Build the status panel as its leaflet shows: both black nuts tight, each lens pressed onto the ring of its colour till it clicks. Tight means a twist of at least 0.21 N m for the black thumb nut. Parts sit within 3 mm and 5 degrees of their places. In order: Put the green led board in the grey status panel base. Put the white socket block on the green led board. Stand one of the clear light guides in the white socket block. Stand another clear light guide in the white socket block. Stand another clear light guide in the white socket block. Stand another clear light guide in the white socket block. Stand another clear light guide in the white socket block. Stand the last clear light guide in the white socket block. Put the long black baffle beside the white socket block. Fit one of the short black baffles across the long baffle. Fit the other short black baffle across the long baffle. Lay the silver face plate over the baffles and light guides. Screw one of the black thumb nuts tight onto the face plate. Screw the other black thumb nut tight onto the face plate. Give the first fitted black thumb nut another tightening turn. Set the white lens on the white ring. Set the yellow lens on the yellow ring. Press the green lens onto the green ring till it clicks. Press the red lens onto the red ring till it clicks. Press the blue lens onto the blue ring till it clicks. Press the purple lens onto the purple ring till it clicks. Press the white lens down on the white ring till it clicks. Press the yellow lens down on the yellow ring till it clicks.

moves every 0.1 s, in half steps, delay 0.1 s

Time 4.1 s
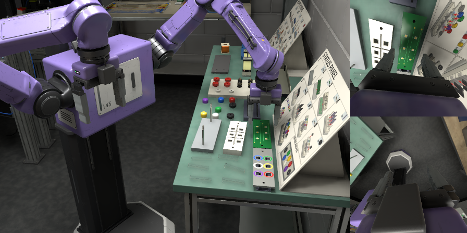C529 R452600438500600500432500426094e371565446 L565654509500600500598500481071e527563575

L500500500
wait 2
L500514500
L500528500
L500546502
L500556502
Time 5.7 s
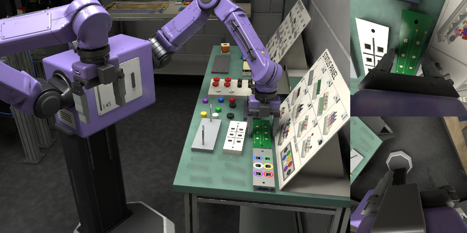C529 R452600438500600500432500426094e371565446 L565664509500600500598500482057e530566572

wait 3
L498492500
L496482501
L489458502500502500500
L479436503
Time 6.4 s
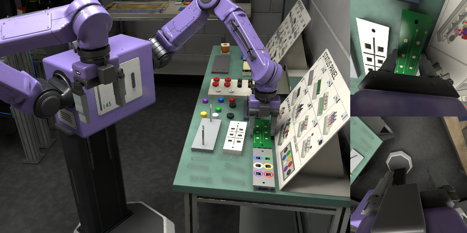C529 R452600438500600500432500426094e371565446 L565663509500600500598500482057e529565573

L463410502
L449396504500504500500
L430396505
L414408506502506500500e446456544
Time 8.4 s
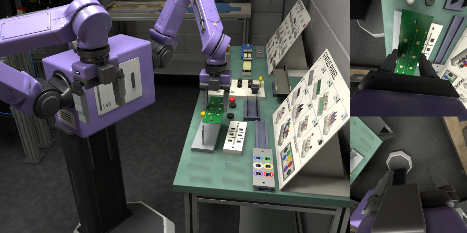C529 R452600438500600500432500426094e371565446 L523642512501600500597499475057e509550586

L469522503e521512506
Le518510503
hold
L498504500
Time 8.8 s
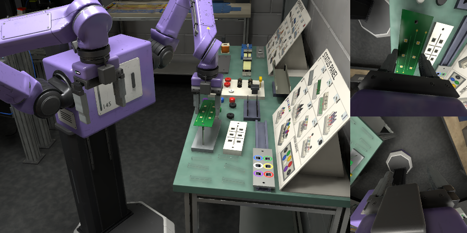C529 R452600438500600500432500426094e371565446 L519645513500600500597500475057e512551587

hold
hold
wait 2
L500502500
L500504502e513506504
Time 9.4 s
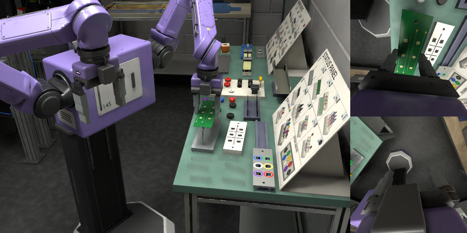C529 R452600438500600500432500426094e371565446 L519645513500600500597500475057e512551587

L500508502e519510505
L502510500e523514506
L502512500e524514504
L502514500e524514502
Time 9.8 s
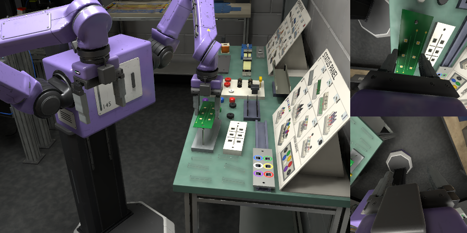C529 R452600438500600500432500426094e371565446 L519646513500600500597500475057e515553587

L500512500e522514504
L500510500e520514503
Le514510502
L500502500
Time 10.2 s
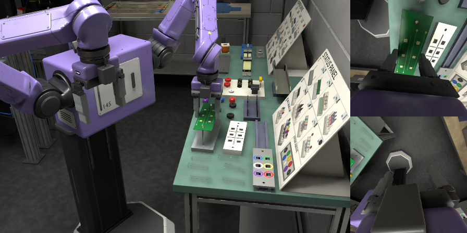C529 R452600438500600500432500426094e371565446 L519648513500600500597500475057e518555588

hold
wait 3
L500502500
L500504500
L500506500
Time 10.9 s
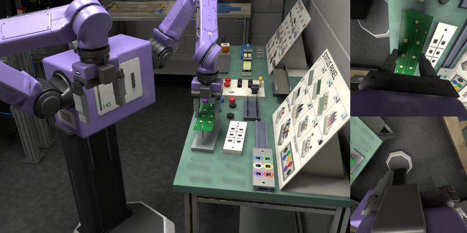C529 R452600438500600500432500426094e371565446 L519648513500600500597500475057e519555587

L500508500
L500510502
L500508502
L500506500
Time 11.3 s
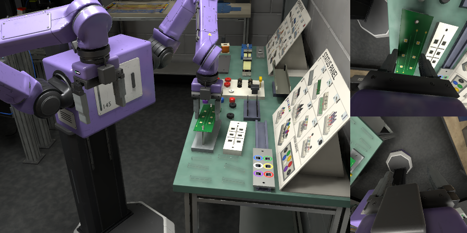C529 R452600438500600500432500426094e371565446 L519650513500600500597500475057e519556587

L500504500
hold
hold
hold
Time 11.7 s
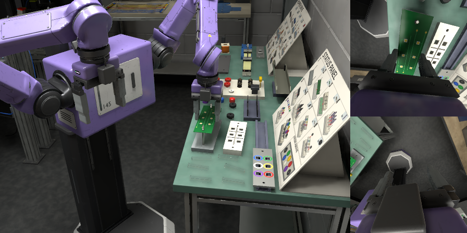C529 R452600438500600500432500426094e371565446 L519650513500600500597500475057e519556587

L500508500
L500518500
L500532500
L500544500
L500552500
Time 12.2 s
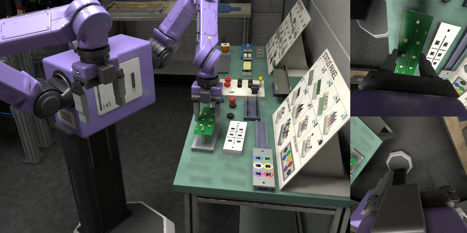C529 R452600438500600500432500426094e371565446 L519653513500600500597500475057e520556585

L498552500
L500546500
L500536500e513510484
L500524500
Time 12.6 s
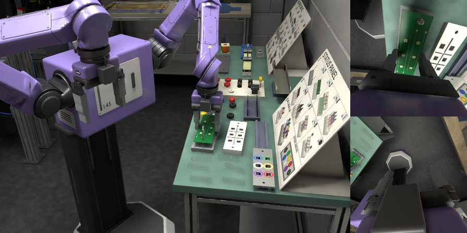C529 R452600438500600500432500426094e371565446 L519661513500600500597500475057e522557580

L500516500
hold
hold
hold
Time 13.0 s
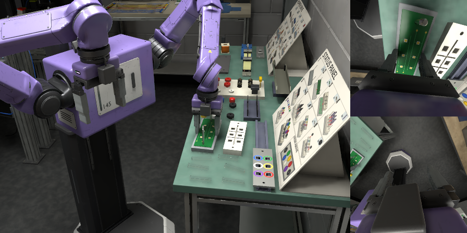C529 R452600438500600500432500426094e371565446 L519663513500600500597500475057e523558580

L500502500500500500515
L500500500500500500513
hold
hold
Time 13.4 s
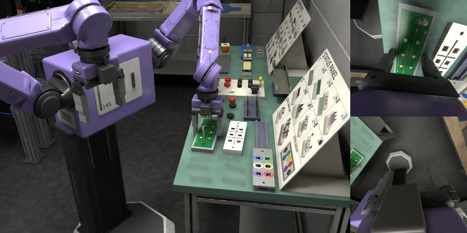C529 R452600438500600500432500426094e371565446 L519663513500600500597500475072e523558580

hold
hold
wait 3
L500492502
L500482502
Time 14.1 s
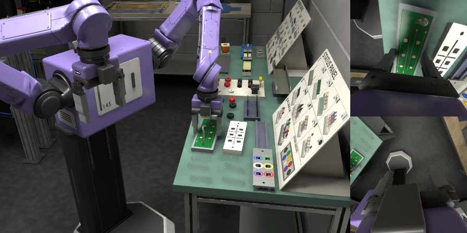C529 R452600438500600500432500426094e371565446 L519663513500600500597500475070e523558580

L500458500
L500434500
L500410500
L500398500e487492553
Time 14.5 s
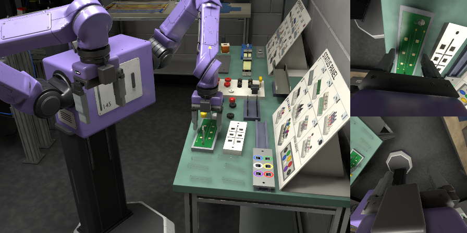C529 R452600438500600500432500426094e371565446 L519657513500600500597500475070e520556584

L513410496e505506543
L530436491e518514527
L559480483500502500500e530522501
L583522475e540530478
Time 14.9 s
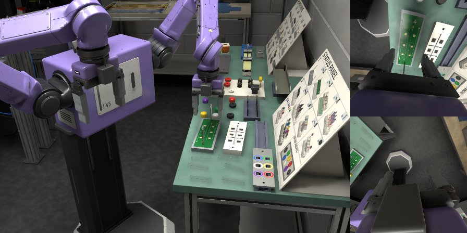C529 R452600438500600500432500426094e371565446 L522644512500600500597500475070e522557590

L598552471
L600566470500502500500
L587562476
L566548482
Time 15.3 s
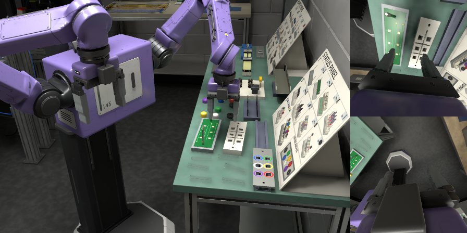C529 R452600438500600500432500426094e371565446 L536651508499600500597501474070e529563584

L542530489
hold
L509506497
hold
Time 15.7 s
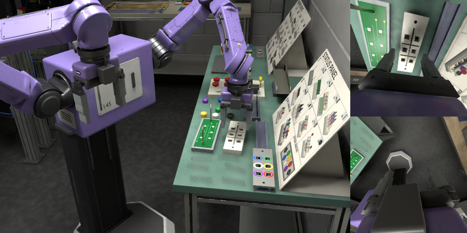C529 R452600438500600500432500426094e371565446 L543655506500600500597500474070e531566582

hold
hold
L500514500
L500528500
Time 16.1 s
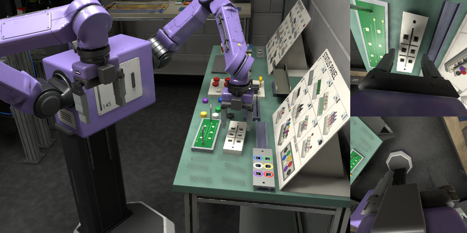C529 R452600438500600500432500426094e371565446 L543656506500600500597500474070e531566582

L500548500
L500556500e517520484
L500550500
L500538502
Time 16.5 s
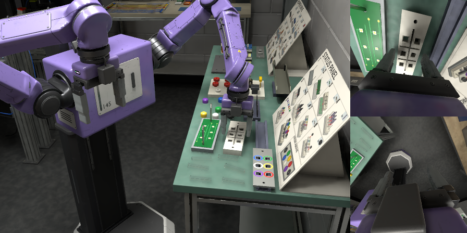C529 R452600438500600500432500426094e371565446 L543663506500600500596500474070e533568579

L500522500
hold
hold
hold
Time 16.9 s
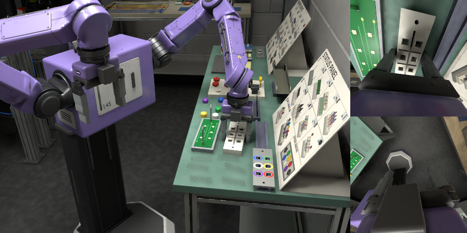C529 R452600438500600500432500426094e371565446 L543666506500600500597500474070e534569578

hold
L500500500500500500476
hold
hold
hold
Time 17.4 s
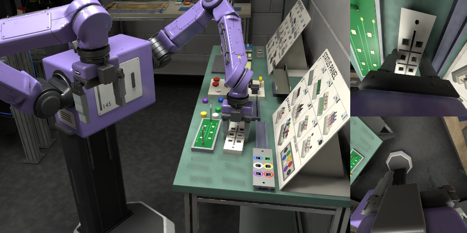C529 R452600438500600500432500426094e371565446 L543666506500600500597500474058e534569578

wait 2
L500492500
L500484502
L498468502
L493450505
L488426510
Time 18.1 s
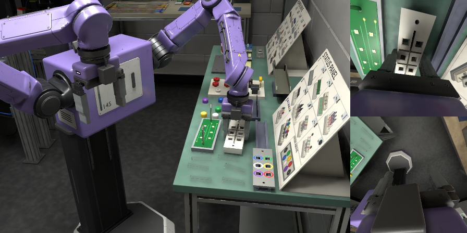C529 R452600438500600500432500426094e371565446 L543663506500600500597500474058e533568580

L481404517500500498500
L474390522500498498500e465464551
L470386525
L472400524
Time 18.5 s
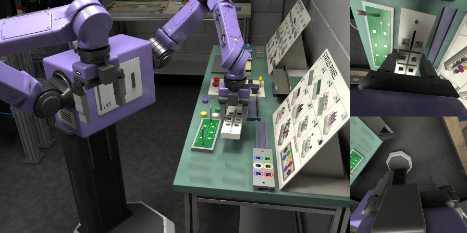C529 R452600438500600500432500426094e371564446 L539648509501600500597499475058e528562587

L479422519
L488452512
hold
hold
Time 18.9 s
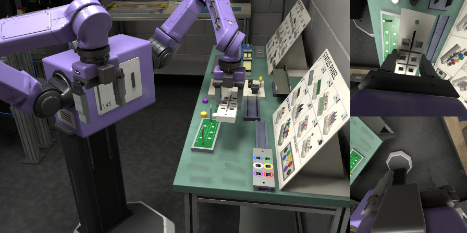C529 R452600438500600500432500426094e371564446 L537638511501600500597499475058e524560591

hold
hold
L484500501
L465502502
L438506506
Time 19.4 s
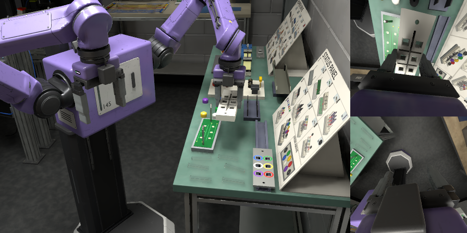C529 R452600438500600500432500426094e371564446 L536638511501600500597499475058e524559591

L422510507e491494505
L416514509e503504505
L424518508e516514503
L446520505502500502500e520518499
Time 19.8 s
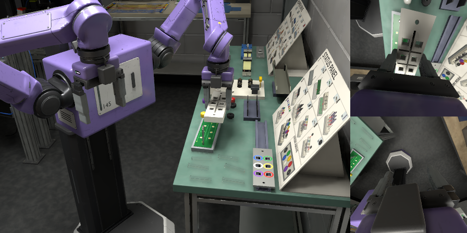C529 R452600438500600500432500426094e371564446 L524640512501600500597499475058e523559592

L469520503e521518497
Le516514499
hold
hold
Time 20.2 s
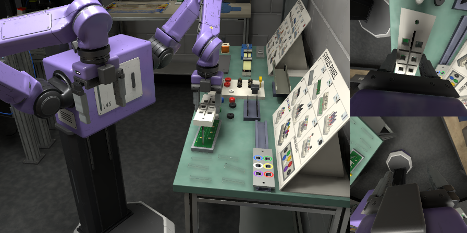C529 R452600438500600500432500426094e371565446 L519643513500600501597500475058e526561592

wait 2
L500500500
L500502500
L500506500
L500508502
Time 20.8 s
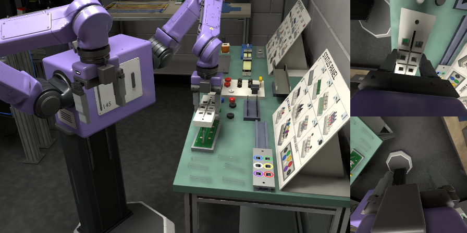C529 R452600438500600500432500426094e371565446 L519643513500600501597500475058e526561592

L500512502
L500512502
L500512500
L500510500
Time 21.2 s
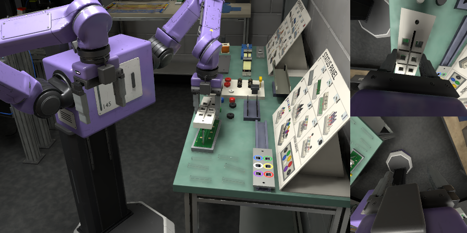C529 R452600438500600500432500426094e371565446 L519645513500600501597500475058e526561591

hold
hold
hold
hold
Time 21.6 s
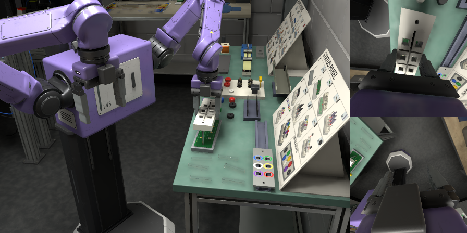C529 R452600438500600500432500426094e371565446 L519646513500600501597500475058e527562591

L498500500
hold
L498502500
L500504500
L500506500
L500508500
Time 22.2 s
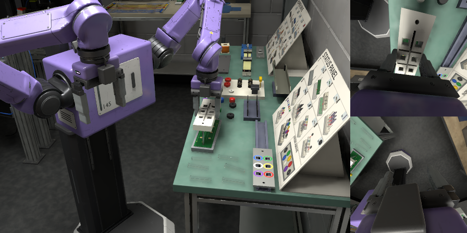C529 R452600438500600500432500426094e371565446 L519647513500600501597500475058e527562590

L500506500
L500506500
hold
hold
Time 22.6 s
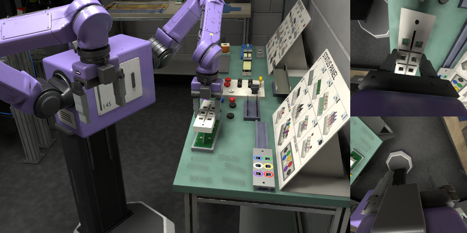C529 R452600438500600500432500426094e371565446 L519648513500600501597500475058e527562590

hold
hold
L500508502
L500518502
L500532502
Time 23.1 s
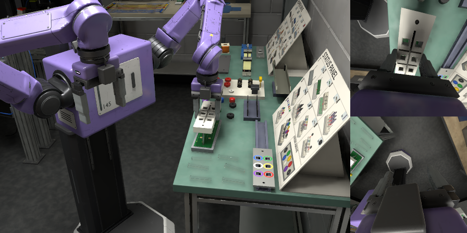C529 R452600438500600500432500426094e371565446 L519650513500600501597500475058e527562590

L498542500
L498548500
L498550500
L500544500498500500500e515514484
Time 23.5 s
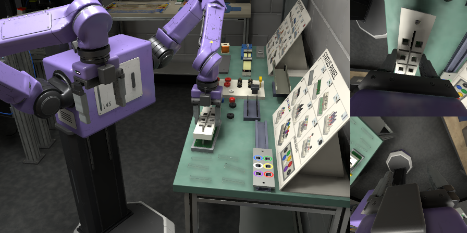C529 R452600438500600500432500426094e371565446 L519657513500600501597500475058e529563586

L500534500e512512488
L500522500e509510493
L500514500e505506495
hold
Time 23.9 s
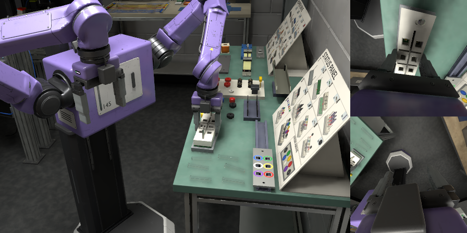C529 R452600438500600500432500426094e371565446 L519661513500600500597500475058e530565585

hold
hold
hold
L500500502500500500514
L500500502500500500512
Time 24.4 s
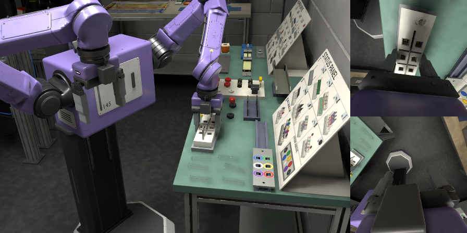C529 R452600438500600500432500426094e371565446 L519662513500600500597500475063e531565585

hold
L500500500
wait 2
L500492500
L500480500
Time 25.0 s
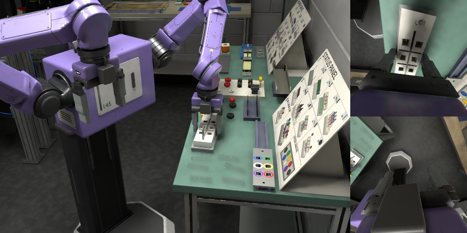C529 R452600438500600500432500426094e371565446 L519662513500600500597500475070e531565585

L500456500
L498434500
L498412500
L498400498502502498500e475480528
